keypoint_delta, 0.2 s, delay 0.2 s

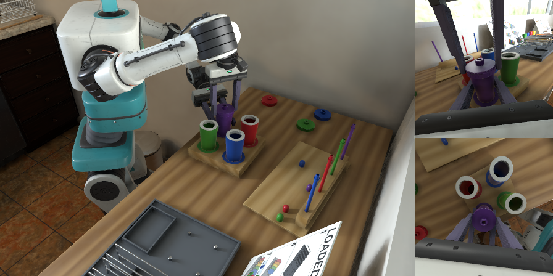R 63 594 919, 0 100 0, -93 0 -37, 68. L 66 654 912, 39 31 -87, -91 0 -41, 56. Base. Camera 1578, 0 62 79, 100 -1 0

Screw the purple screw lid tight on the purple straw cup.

R500501500518501496483500504 L500500500509500504490501496 B500500500
